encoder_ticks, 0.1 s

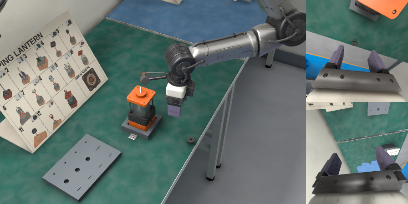R joints 47 17 -37 86 41 -115 38, 576 -149 388, 0 0 -100, 0 100 0, 94. L joints -20 39 -36 126 16 -86 148, 182 222 155, 0 0 -100, -98 -18 0, 66. Torso joints 616. Base. Camera 1008 584 1046, -63 -34 -70, -47 88 -1
2585,2236,1623,3031,2519,739,2485,94,1817,2491,1642,3485,2232,1072,3734,66,616,0,0,2048

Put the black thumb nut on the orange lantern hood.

2586,2236,1623,3031,2519,737,2485,94,1791,2519,1676,3411,2258,1172,3729,40,616,0,0,2048
